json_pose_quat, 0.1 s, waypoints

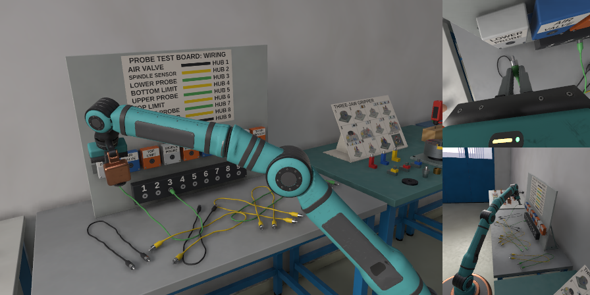R 944 397 195, 34 -16 -93, -41 -91 0, 13. Base. Camera 12 948 582, 61 -74 -30, -78 -62 -5
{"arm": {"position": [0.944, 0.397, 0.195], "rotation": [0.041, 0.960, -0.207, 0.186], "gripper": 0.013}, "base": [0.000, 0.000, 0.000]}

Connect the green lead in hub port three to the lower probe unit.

{"arm": {"position": [0.945, 0.397, 0.194], "rotation": [0.041, 0.960, -0.207, 0.187], "gripper": 0.000}, "base": [0.000, -0.001, 0.000]}
